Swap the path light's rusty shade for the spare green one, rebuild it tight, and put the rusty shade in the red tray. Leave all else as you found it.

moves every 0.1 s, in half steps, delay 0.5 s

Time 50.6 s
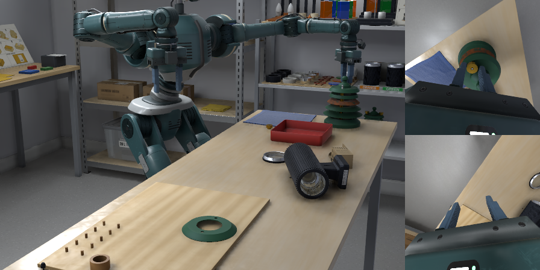C515 R472579663500600500591500542061e407533699 L646598805500600500541500409029e597546861

L500500500500410502500
L500500500500390502500
L500500498500388502500
L500498498500388502500e500496498
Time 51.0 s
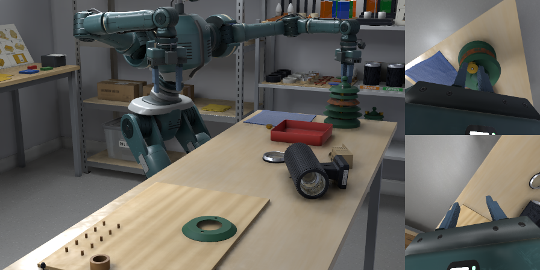C515 R472579663500600500591500542061e407533699 L646598805500600500543500410024e597546861

L500498498500386502500
L500498498500388504500e500490494
L500498498500386504500
L500498498500384502500
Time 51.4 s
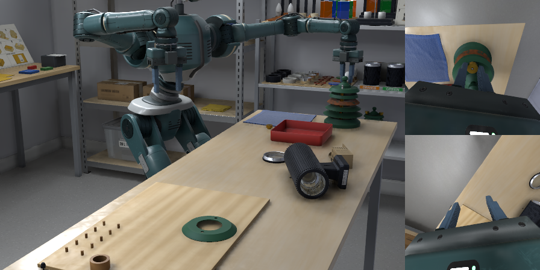C515 R472579663500600500591500542061e407533699 L646598805500600500594500465024e597545862

L502498498498386502500
L502500498498388500500
L502500498498388500500e500494502
L502500498498386500500
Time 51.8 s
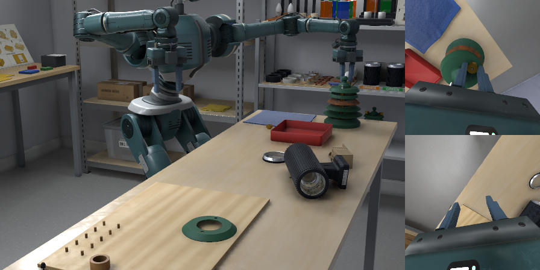C515 R472579663500600500591500542061e407533699 L646598805500600500592500539024e597544861

L502500498498384500500
L502500500498388502500
L502498500498386502500e500492498
L502498500500388500500
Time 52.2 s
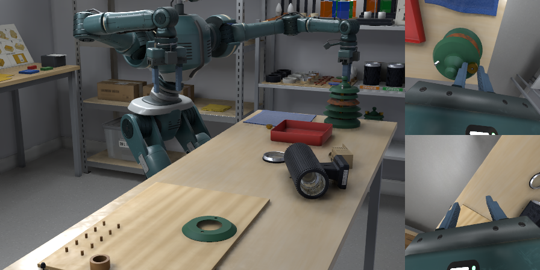C515 R472579663500600500591499542061e407533699 L645598805500600500530500595024e597543862

L502498500500386500500
L502498500500388502500
L502498502500386502500e500492496
L502498502500386502500
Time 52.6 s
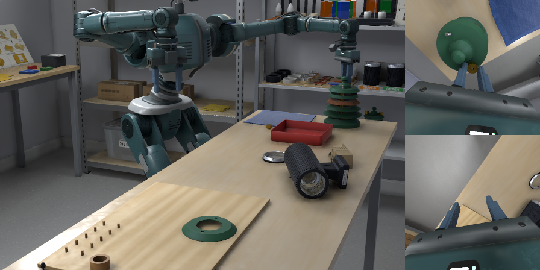C515 R472579663500600500591500542061e407533699 L646598805500600500438500578024e597543862

L502498502500396502500
L500498502500434502500
L500498502500476500500
hold
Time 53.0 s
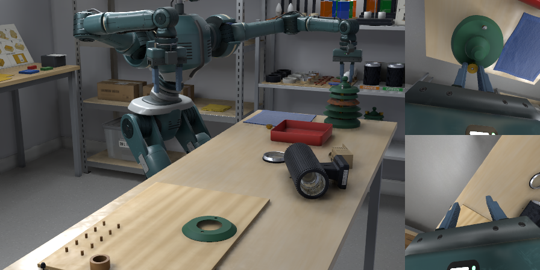C515 R472579663500600500591500542061e407533699 L646598805500600500401500514024e597542861

hold
L500498502500550500510
L500496502500600500506e500500500
L500496500500618498500
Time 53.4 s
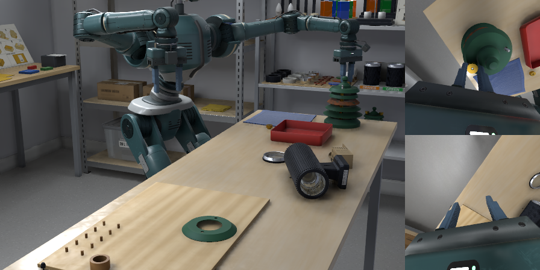C515 R472579663500600500591500542061e407533699 L646598805501600500411500454024e597542861

L500496498500618498500
L500500500502618498500e500498498
L500502500500618498500
L500500500500618500500
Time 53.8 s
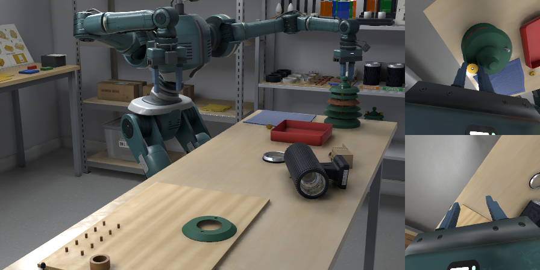C515 R472579663500600500591500542061e407533699 L646598805500600500401500489033e597542861

L500500500500616500500
L500500498500618498500e500496498
L500500500500618498500
L498500500500618498500
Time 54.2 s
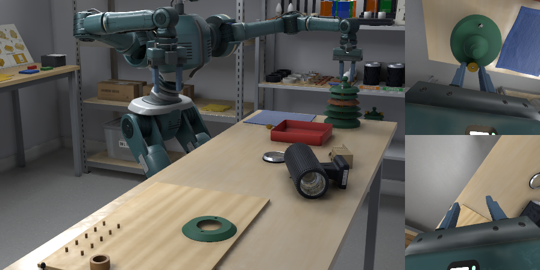C515 R472579663500600500591500542061e407533699 L646597805501600499430501571030e597542862

L500502502500616498500
L500500500500616498500e500500500
L500500500500618498500
L500500500500618498500
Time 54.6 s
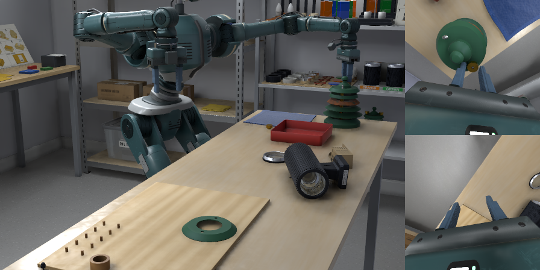C515 R472579663500600500591499542061e407533699 L646597805500600499512501599030e597543861

L500500500502616498500e502500494
L500500500502618498500
L500500500500618498500
L500500502500618500500e500500500
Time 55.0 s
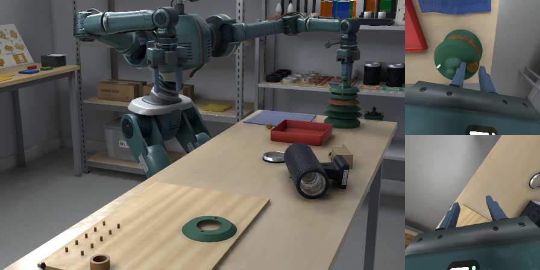C515 R472579663500600500591499542061e407533699 L646597805500600499579500562030e597544862

L500500500500618500500
L500500498500618498500
L500502500500616498500e500500500
L500502500500616498500
